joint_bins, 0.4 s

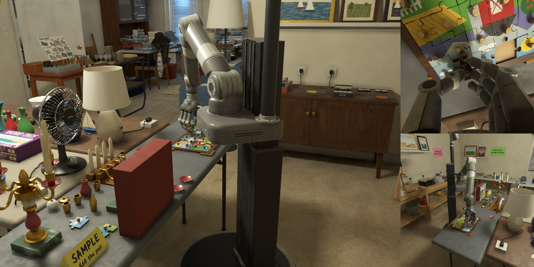R joints 77 51 -17 96 19 43 -155, 88 -577 65, 8 -1 -100, 85 53 6, 8, tips 0 -16 175, 30 13 177, 0 16 178, -30 13 177. Torso joints 779. Base. Camera 480 1321 722, -22 -92 -34, -97 24 -2

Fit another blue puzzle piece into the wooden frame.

129 134 129 125 130 125 130 0 128 128 128 128 128 128 128 128 128 128 128 128 128 128 128 128
